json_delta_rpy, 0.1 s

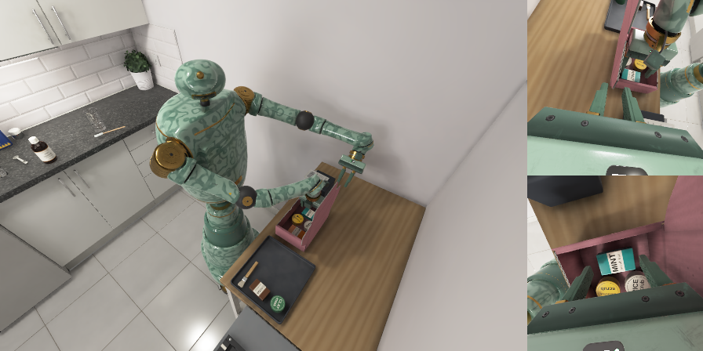R 493 97 63, 2 17 -99, 99 -15 0, 82. L 584 209 188, -11 -69 -71, -99 14 1, 26. Base. Camera 633 -616 1003, -34 61 -71, 87 48 -1

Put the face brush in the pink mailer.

{"right": {"position": {"x": -2.6, "y": -8.7, "z": 13.8}}}
